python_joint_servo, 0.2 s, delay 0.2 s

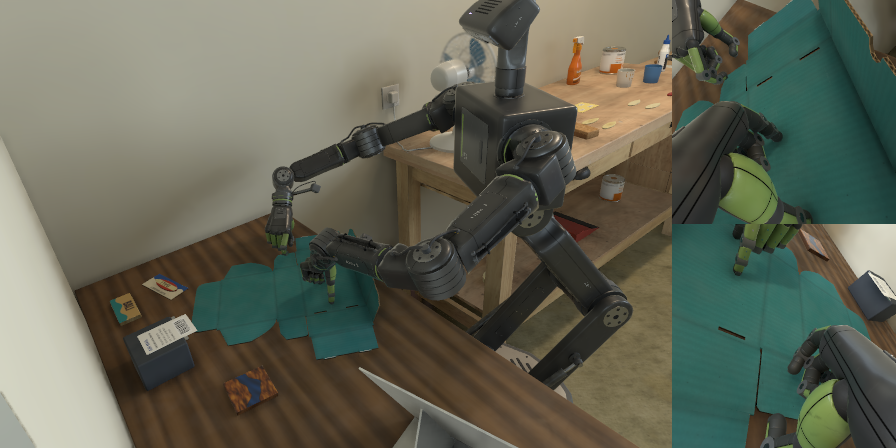R joints 61 32 -68 51 110 -62 -75, 584 -182 17, 3 12 -99, 23 96 12, 27, tips 16 18 106, 16 75 108, 6 44 74, -10 40 66, -21 39 60. L joints 66 29 -87 84 87 -46 -28, 492 28 17, 0 1 -100, -25 97 1, 50, tips 12 -4 126, 14 -95 126, 6 -44 73, -10 -40 65, -21 -40 59. Torso joints 407. Base. Camera 520 1039 778, -6 -87 -49, -99 12 -10
right.servo_j([1.073, 0.554, -1.179, 0.883, 1.923, -1.087, -1.306])
right.gripper.move(0.027)
right.move_thumb(0.016, 0.018, 0.106)
right.move_index(0.016, 0.075, 0.108)
right.move_middle(0.006, 0.044, 0.074)
right.move_ring(-0.010, 0.040, 0.066)
right.move_little(-0.021, 0.039, 0.060)
left.servo_j([1.160, 0.515, -1.513, 1.463, 1.510, -0.801, -0.485])
left.gripper.move(0.050)
left.move_thumb(0.012, -0.004, 0.126)
left.move_index(0.014, -0.095, 0.126)
left.move_middle(0.006, -0.044, 0.073)
left.move_ring(-0.010, -0.040, 0.065)
left.move_little(-0.021, -0.040, 0.059)
torso.move(0.407)
base.move(0.000, 0.000, 0.000)

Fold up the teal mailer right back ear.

right.servo_j([1.070, 0.545, -1.176, 0.865, 1.923, -1.090, -1.319])
right.gripper.move(0.026)
right.move_index(0.016, 0.076, 0.108)
right.move_middle(0.006, 0.044, 0.075)
right.move_ring(-0.010, 0.040, 0.067)
left.servo_j([1.130, 0.511, -1.528, 1.436, 1.508, -0.792, -0.508])
left.gripper.move(0.059)
left.move_thumb(0.015, 0.004, 0.125)
left.move_index(0.015, -0.097, 0.126)
left.move_middle(0.006, -0.044, 0.072)
